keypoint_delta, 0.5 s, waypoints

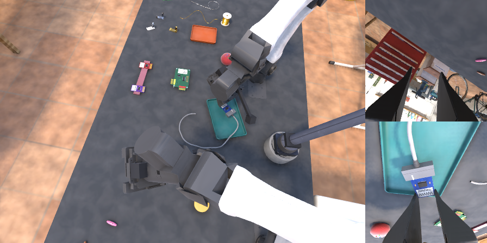R 183 646 374, -18 96 22, -81 -2 -58, 26. L -68 551 130, -70 70 17, 8 31 -95, 42. Camera 697, 6 91 42, 100 -6 0

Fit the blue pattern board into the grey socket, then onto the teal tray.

R503503499492499497506498511 L504501496508507497509511498
